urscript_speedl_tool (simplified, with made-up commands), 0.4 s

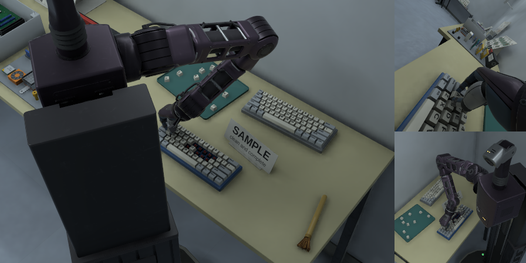R -117 1213 1034, 0 100 0, -72 0 70, 4, tips 12 27 104, 13 50 105, 6 37 54, -8 35 49, -18 35 44. Base. Camera 1260, -2 76 65, 100 2 0

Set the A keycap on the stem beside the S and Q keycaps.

speedl(in_tool([0.000, 0.000, 0.000, 0.00, 0.00, 0.00]), a=5)
rq_move(236)
set_thumb([-0.003, -0.023, 0.004])
set_index([-0.003, 0.022, 0.006])
set_middle([0.000, 0.000, 0.000])
set_ring([0.000, 0.001, 0.000])
set_little([0.000, 0.000, 0.000])
set_base([0.000, 0.000, 0.000])
